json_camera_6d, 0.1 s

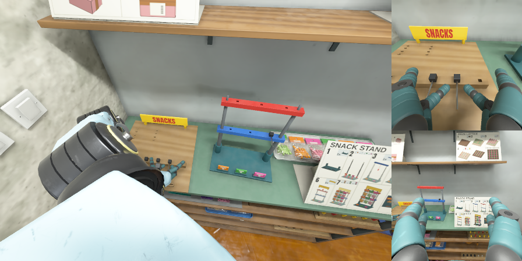R 461 308 102, 11 -73 68, 99 8 -7, 112, tips 19 -66 131, 19 66 131, -19 66 131, -19 -66 131. L -133 156 752, 11 -44 89, 99 8 -8, 112, tips 18 75 127, 19 -75 127, -19 -21 131, -19 21 131. Base. Head 48 50. Camera 749, 0 -64 -77
{"right": {"position": [0.461, 0.308, 0.102], "rotation": [0.003, -0.681, -0.732, 0.994, 0.080, -0.070], "gripper": 0.112, "thumb": [0.019, -0.066, 0.131], "index": [0.019, 0.066, 0.131], "middle": [-0.019, 0.066, 0.131], "ring": [-0.019, -0.066, 0.131]}, "left": {"position": [-0.133, 0.156, 0.752], "rotation": [0.039, -0.896, -0.442, 0.993, 0.084, -0.081], "gripper": 0.112, "thumb": [0.018, 0.075, 0.127], "index": [0.019, -0.075, 0.127], "middle": [-0.019, -0.021, 0.131], "ring": [-0.019, 0.021, 0.131]}, "base": [0.000, 0.000, 0.000], "head": [0.839, 0.874]}

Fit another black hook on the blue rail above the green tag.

{"right": {"position": [0.461, 0.308, 0.102], "rotation": [0.003, -0.682, -0.732, 0.994, 0.080, -0.070], "gripper": 0.112, "thumb": [0.019, -0.066, 0.131], "index": [0.019, 0.066, 0.131], "middle": [-0.019, 0.066, 0.131], "ring": [-0.019, -0.066, 0.131]}, "left": {"position": [-0.132, 0.152, 0.762], "rotation": [0.039, -0.896, -0.443, 0.993, 0.084, -0.082], "gripper": 0.112, "thumb": [0.018, 0.075, 0.127], "index": [0.019, -0.075, 0.127], "middle": [-0.019, -0.021, 0.132], "ring": [-0.019, 0.021, 0.131]}, "base": [0.000, 0.000, 0.000], "head": [0.839, 0.874]}
